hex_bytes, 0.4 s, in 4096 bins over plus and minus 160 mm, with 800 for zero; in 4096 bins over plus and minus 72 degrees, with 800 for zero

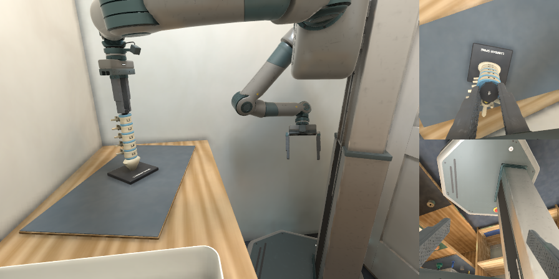R 463 425 981, -10 85 -52, 92 -12 -37, 128. L -311 125 755, 0 100 0, -23 1 -97, 29. Base. Camera 1192, -1 31 95, 100 2 0

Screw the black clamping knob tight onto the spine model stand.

8008008008008008000008037FC7F3800800805A47800800800
